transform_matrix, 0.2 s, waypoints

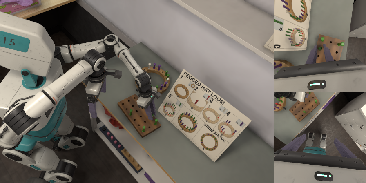R 372 -25 316, 0 0 -100, 0 -100 0, 128. L 619 131 57, 31 -13 -94, -38 -93 0, 27. Base. Camera 590 -592 1178, -6 61 -79, 98 19 8
right matrix: 1.000 0.000 0.000 0.372 0.000 -1.000 0.000 -0.025 0.000 0.000 -1.000 0.316; gripper: 0.128
left matrix: 0.872 -0.375 0.315 0.619 -0.352 -0.927 -0.130 0.131 0.340 0.002 -0.940 0.057; gripper: 0.027
base: 0.000 0.000 0.000

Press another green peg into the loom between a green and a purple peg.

left matrix: 0.872 -0.375 0.315 0.619 -0.352 -0.927 -0.129 0.131 0.340 0.002 -0.940 0.057; gripper: 0.000
